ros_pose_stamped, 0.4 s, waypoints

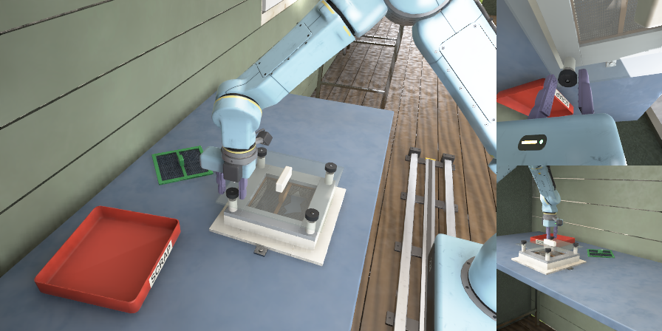R 578 10 97, 0 0 -100, -100 -2 0, 35. Base. Camera 337 546 585, 31 -75 -58, -92 -38 0
pose: {position: {x: 0.5782, y: 0.0096, z: 0.0966}, orientation: {x: 0.713, y: -0.701, z: -0.002, w: 0.001}}
gripper: {position: 0.0353}
base: {forward: 0.0000, left: 0.0000, turn_left: 0.000}

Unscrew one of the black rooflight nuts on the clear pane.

pose: {position: {x: 0.5836, y: 0.0227, z: 0.0966}, orientation: {x: 0.341, y: -0.940, z: -0.001, w: 0.003}}
base: {forward: 0.0000, left: 0.0004, turn_left: 0.000}
